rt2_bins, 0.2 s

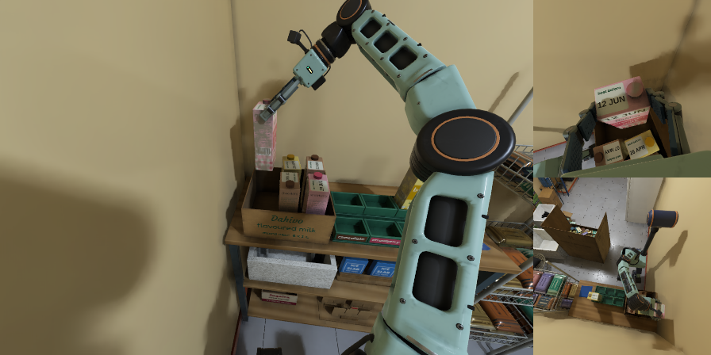R 590 170 387, 8 68 -73, 99 -13 0, 88. Base. Head 4 35. Camera 9 141 552, 81 5 -58, 6 -100 0

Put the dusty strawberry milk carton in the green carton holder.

0 118 121 160 129 129 108 110 128 128 128 128 128
